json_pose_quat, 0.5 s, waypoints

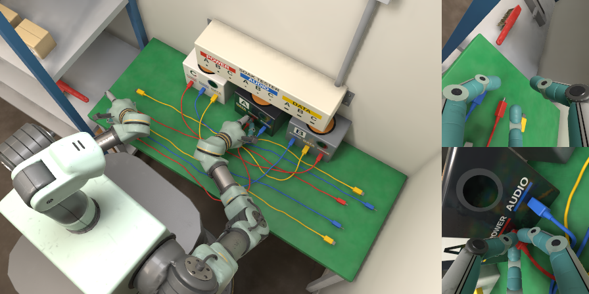R 576 36 55, 85 0 -52, -52 0 -85, 3, tips 0 -4 145, 11 5 147, -12 5 147. L 338 443 71, 17 80 -57, 11 56 82, 45, tips 0 30 146, 26 -15 147, -27 -15 147. Base. Camera 60 -323 1372, 27 26 -93, 63 -77 -3
{"right": {"position": [0.576, 0.036, 0.055], "rotation": [0.346, -0.616, 0.618, -0.344], "gripper": 0.003, "thumb": [0.000, -0.004, 0.145], "index": [0.011, 0.005, 0.147], "middle": [-0.012, 0.005, 0.147]}, "left": {"position": [0.338, 0.443, 0.071], "rotation": [0.049, 0.090, 0.882, 0.460], "gripper": 0.045, "thumb": [0.000, 0.030, 0.146], "index": [0.026, -0.015, 0.147], "middle": [-0.027, -0.015, 0.147]}, "base": [0.000, 0.000, 0.000]}

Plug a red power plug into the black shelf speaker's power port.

{"right": {"position": [0.583, 0.035, 0.056], "rotation": [0.346, -0.615, 0.618, -0.345], "gripper": 0.015, "thumb": [-0.001, 0.006, 0.139], "index": [-0.020, -0.006, 0.125], "middle": [0.019, -0.006, 0.125]}, "left": {"position": [0.339, 0.443, 0.071], "thumb": [0.000, 0.030, 0.147], "index": [0.027, -0.015, 0.147]}}
